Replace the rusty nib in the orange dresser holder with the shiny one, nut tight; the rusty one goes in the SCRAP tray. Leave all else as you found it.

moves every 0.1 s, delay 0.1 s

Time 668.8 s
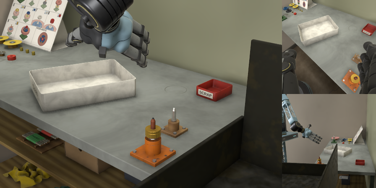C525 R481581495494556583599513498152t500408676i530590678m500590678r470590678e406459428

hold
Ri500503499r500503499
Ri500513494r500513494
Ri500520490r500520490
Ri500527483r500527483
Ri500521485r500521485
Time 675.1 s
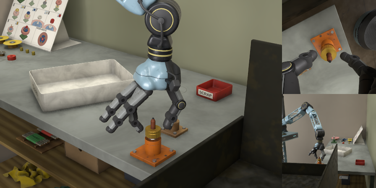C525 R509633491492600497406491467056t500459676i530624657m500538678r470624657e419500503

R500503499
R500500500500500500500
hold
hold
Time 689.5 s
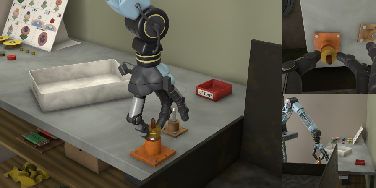C525 R508633490505600506555493583034t500470675i530595676m500527678r470595676e432484448

R503499498501449500500
R502499499500449500500e513516466
R503499499500449500500
R503499499501449500500
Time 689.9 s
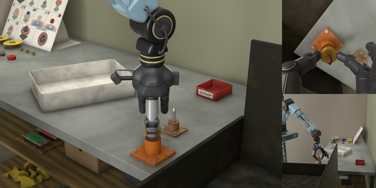C525 R509633490499600507486493599034t500470675i530595676m500527678r470595676e437490435

R503499500501449500500
R502499500500449500500
R502499500500449500500
R502499501500449500500
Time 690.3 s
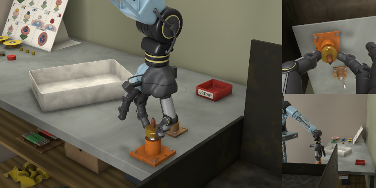C525 R509633490495600505424493565034t500471675i530595676m500528678r470595676e441497426

R502499500500449500500
R501499501500449500500
R501499501500449500500
R501499501500450500500e509523481
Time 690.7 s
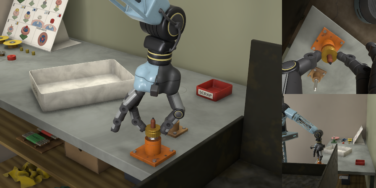C525 R509633490493600500400493498034t500471675i530595676m500528678r470595676e444503422

R501499501500455500500e509525479
R501499500500464500500
R500499500500479500500
Rm500470488
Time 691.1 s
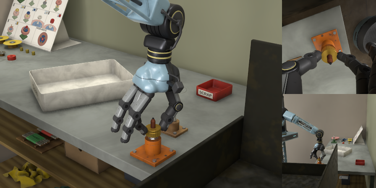C525 R509633490494600496414493449034t500471675i530595676m500528678r470595676e447510416

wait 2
Rt500512496m500480493
Rt500503499m500495499
R501499500500501500500t500499500m500501500
R500499500500502500500
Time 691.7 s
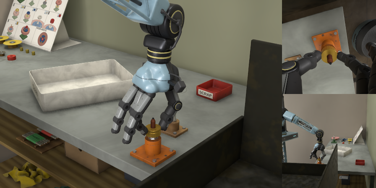C525 R509633490493600496414492449036t500470675i530595676m500530679r470595676e447510416

R500500499500505500500t500499500
R500500499500509500500t500499500m500499500
R500500500500522500500t500496500m500502500
R499500500500535500500t500493500i500512494m500505499r500512494
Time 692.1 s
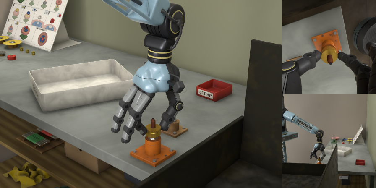C525 R509633490493600497410493458039t500469675i530595676m500531679r470595676e446509417

R499500500500545500500i500520489m500505499r500520489e493480516
R500500499500549500500t500497500i500520488m500503499r500520488
R500499500500551499500i500516489m500500499r500516489
R500500499499551500500i500511491m500499500r500511491
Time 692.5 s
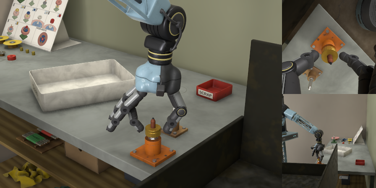C525 R509633490493600502402493520049t500463676i530615665m500536678r470615665e443501423

R499500499500551500500i500507494r500507494
R499500500500551500500
R499499500500551500500i500502498r500502498
R499499500500551500500
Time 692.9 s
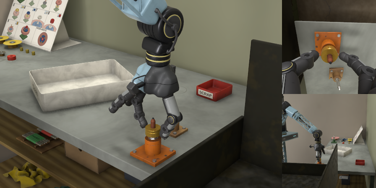C525 R509633490496600506440493580049t500463676i530623658m500535678r470624658e440494430

R499500500500551500500i500501499
R499500499499550500500
R500499500499550500500
R499500500500551500500
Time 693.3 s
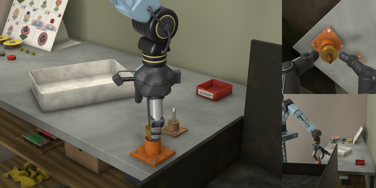C525 R509633490501600506508494599048t500463676i530624657m500535678r470624657e435488440

R499500500500551500500
R499500500500551500500
R499500501499551500500
R499500501499551500500
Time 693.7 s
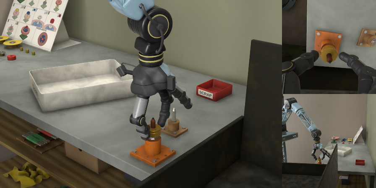C525 R509633490505600505572493569048t500463676i530624657m500535678r470624657e431484452

R500499501499551500500
R500499500500551500500e491498531
R500500501499550500500
R500500500499550500500
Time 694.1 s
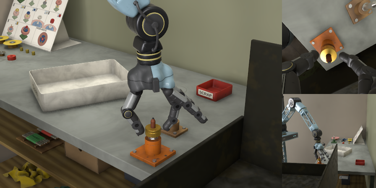C525 R509633490506600501600494503048t500463676i530624657m500535678r470624657e427483466

R500500501499551500500
R500500501499552499500
R500500500499553499500
R500500501499553500500
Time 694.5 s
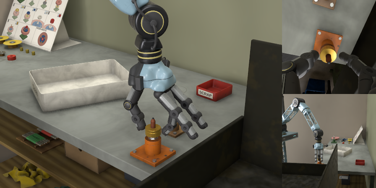C525 R509633490505600496577494436048t500463676i530624657m500535678r470624657e423485479

R500500500500553500500
R501500500500553500500e496512524
R501501500499553500500
R500501500499554500500
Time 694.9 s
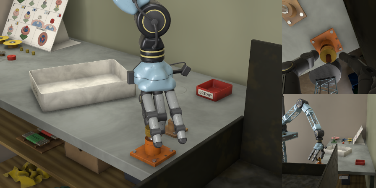C525 R509633490500600494512494401048t500463676i530624657m500535678r470624657e421490490

R500500500499554500500
R500499499499553500500
R501500499499553500500
R500501500500551500500
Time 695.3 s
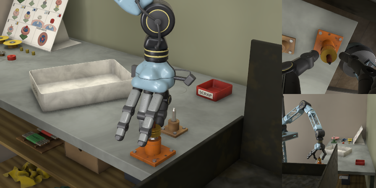C525 R509633490496600495440493420048t500463676i530624657m500535678r470624657e420496498

R501500500500546499500
R500500499500535499500
R500500499500519500500
R500500500
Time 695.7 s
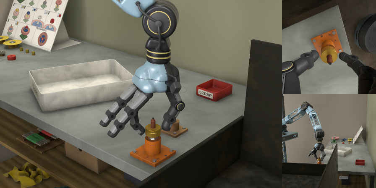C525 R509633490494600498406494467048t500463676i530624657m500535678r470624657e419498502

hold
hold
hold
Rt500504500m500496500
R500500500500499500500m500495500
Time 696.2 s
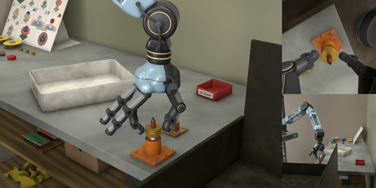C525 R509633490494600498405494468048t500463676i530624657m500535678r470624657e419499502

R500500500500498500500t500504500
R500500500500495500500t500504500m500496500
R500500500500491500500t500504500m500500501
R500500500500479500500t500504500m500501500
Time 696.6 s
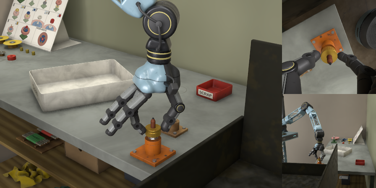C525 R509633490494600498407494464039t500468676i530624657m500531678r470624657e419498502

R500500500500465500500i500500501m500494498r500500501
R499499500500454500500t500509497i500495504m500482494r500495504
R499499500500449500500t500516494i500493506m500473490r500493506
R499499500500447500500t500518494i500492506m500472490r500492506
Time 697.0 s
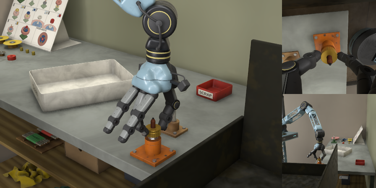C525 R509633490496600495437494423035t500470676i530622659m500528677r470622659e420495497

R499499500500447500500t500519493i500492506r500492506
R499499500500447500500t500519494i500492506r500492506
R499499499500447501500i500492505r500492505
R499499499500446501500i500492505m500473490r500492505
